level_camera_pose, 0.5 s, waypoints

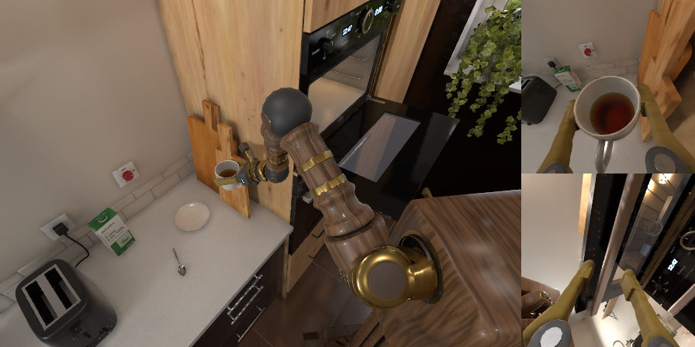R 509 757 616, -51 -79 33, -61 60 51, 44. L -140 666 654, -78 45 43, 48 0 88, 87. Camera 1901, -3 72 69, 100 4 0
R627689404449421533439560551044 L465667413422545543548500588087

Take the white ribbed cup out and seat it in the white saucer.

L428674425424545547552500585077
